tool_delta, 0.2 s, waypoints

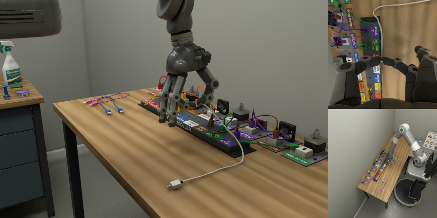R 88 273 835, 21 97 -8, -88 16 -45, 5, tips 0 -17 158, 30 94 176, 0 11 160, -30 94 176. Base. Camera 378, 0 31 95, 100 1 0

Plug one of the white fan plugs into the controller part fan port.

R469477503495523497495t500513492i500499500m500481488r500500500 B500500500
